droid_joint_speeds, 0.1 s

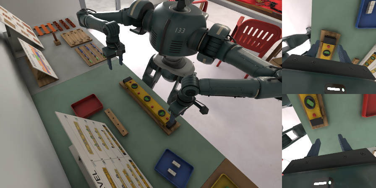R joints 78 59 -69 139 -87 101 5, 298 -196 144, 0 2 -100, 97 -26 0, 58. L joints 110 61 -114 127 -86 80 -41, 359 237 110, 0 0 -100, 97 -25 0, 58. Torso joints 367. Base. Camera 763 296 707, -53 -35 -77, -59 80 5

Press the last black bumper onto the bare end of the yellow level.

done
